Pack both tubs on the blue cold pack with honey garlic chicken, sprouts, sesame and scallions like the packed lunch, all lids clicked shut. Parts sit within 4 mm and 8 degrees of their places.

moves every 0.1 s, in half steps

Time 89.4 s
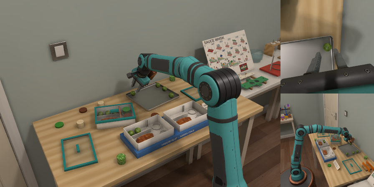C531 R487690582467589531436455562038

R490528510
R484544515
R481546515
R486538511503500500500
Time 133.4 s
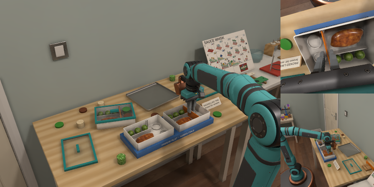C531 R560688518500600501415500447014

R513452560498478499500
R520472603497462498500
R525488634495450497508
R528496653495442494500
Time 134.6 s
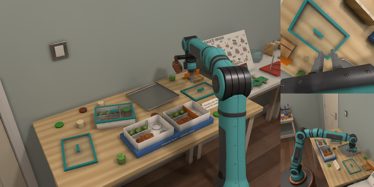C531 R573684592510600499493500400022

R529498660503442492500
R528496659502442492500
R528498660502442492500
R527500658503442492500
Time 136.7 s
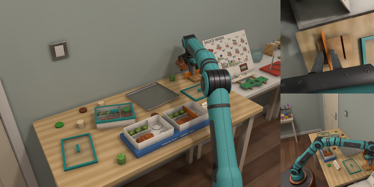C531 R583697641515598509552500414022

R499496497500500500478
hold
hold
hold
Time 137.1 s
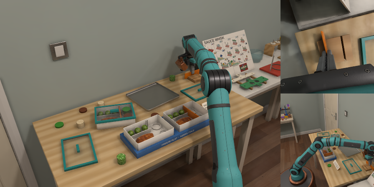C531 R583697641515598509552500414003

hold
hold
hold
hold
R498496496
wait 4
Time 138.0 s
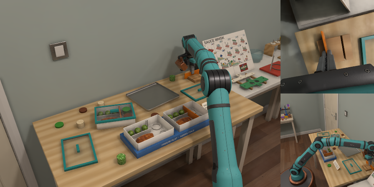C531 R583696641515598509552500414003

R500466496
R497438489500502500500
R483408462500510500500
R468404429500520500500
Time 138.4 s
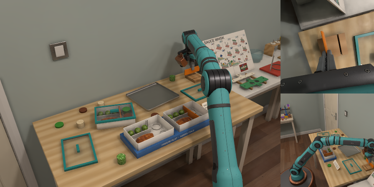C531 R582687638515598508549500413003

R450418392500530500500
R440438367500538500500
R435464355500542500500
R430480350500544500500
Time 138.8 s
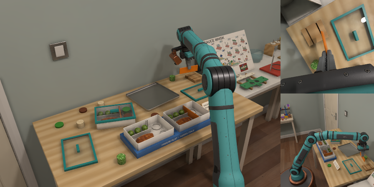C531 R572677616517598505529500404003

R431492348499544502500
R429496347499544502500
R430496346500544502500
R429496348500544502500
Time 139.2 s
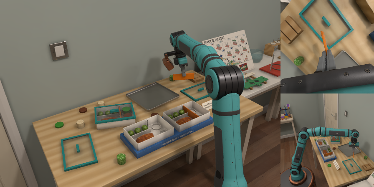C531 R560677591518598501503501400003

R429496347498544502500
R429496346498544502500
R429498347498544500500
R429498346500544500500
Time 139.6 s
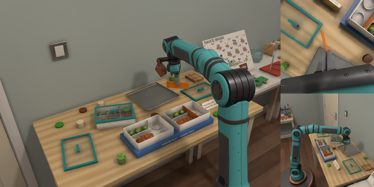C531 R548677565517598496477500403003

R428498347500544500500
R427496348499544502500
R428496347499544503500
R427496348499544503500
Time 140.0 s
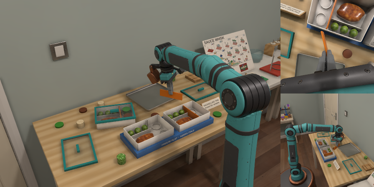C531 R535677539516598492452501412003

R428496348498544501500
R427496348498544501500
R428498348498544501500
R427498349500544503500
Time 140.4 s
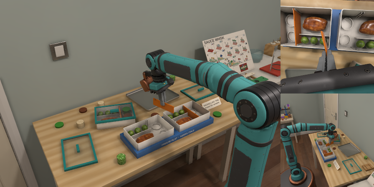C531 R523677513513598488431501428003

R430498353500544503500
R435498363499540501500
R448504392499532502500
R464510425499522502500
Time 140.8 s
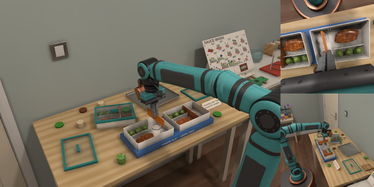C531 R513677491510599486416501445003

R480510462
hold
hold
hold
R501496498
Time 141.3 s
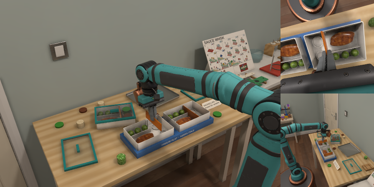C531 R511679488509599485415500448003

R501500498
R502520497
R504544498497500501500
R504562498
